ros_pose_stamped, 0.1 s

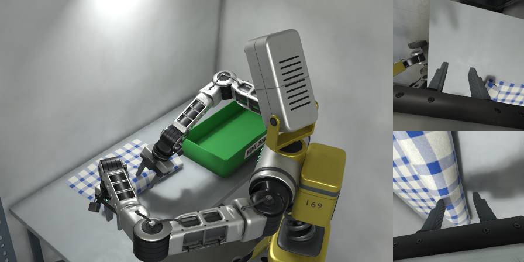R 504 -56 63, 40 17 -90, -87 38 -31, 54. L 481 215 133, 0 0 -100, 92 -39 0, 40. Base. Camera -32 1127 1262, 23 -76 -60, -94 -32 5
right_pose: {position: {x: 0.5038, y: -0.0564, z: 0.0630}, orientation: {x: -0.555, y: 0.802, z: -0.045, w: 0.216}}
right_gripper: {position: 0.0544}
left_pose: {position: {x: 0.4813, y: 0.2150, z: 0.1326}, orientation: {x: -0.833, y: -0.553, z: 0.001, w: 0.002}}
left_gripper: {position: 0.0404}
base: {forward: 0.0000, left: 0.0000, turn_left: 0.000}

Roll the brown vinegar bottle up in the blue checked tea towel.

right_pose: {position: {x: 0.5283, y: -0.0672, z: 0.0599}, orientation: {x: -0.556, y: 0.800, z: -0.054, w: 0.219}}
left_pose: {position: {x: 0.4817, y: 0.2148, z: 0.1326}, orientation: {x: -0.833, y: -0.553, z: 0.000, w: 0.001}}
